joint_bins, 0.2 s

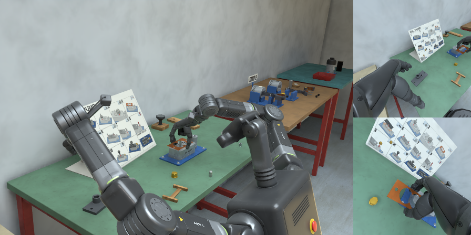R joints 146 46 -97 104 88 -80 55, 578 -181 110, 2 0 -100, 100 7 2, 48, tips 15 13 125, 24 77 126, 6 76 125, -10 41 64, -21 40 58. L joints -1 123 50 71 143 -82 10, 523 333 260, -13 -49 -86, -97 26 0, 96, tips 15 12 123, 21 -106 124, 4 -106 125, -13 -107 122, -28 -104 102. Torso joints 79. Base. Camera -206 965 714, 55 -77 -33, -80 -59 5

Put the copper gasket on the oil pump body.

125 135 126 108 128 130 105 123 128 128 128 128 128 128 128 128 128 128 128 128 128 128 128 128 128 128 128 128 128 128 255 128 128 128 128 128 128 128 128 128 128 128 128 128 128 128 128 128 128 128
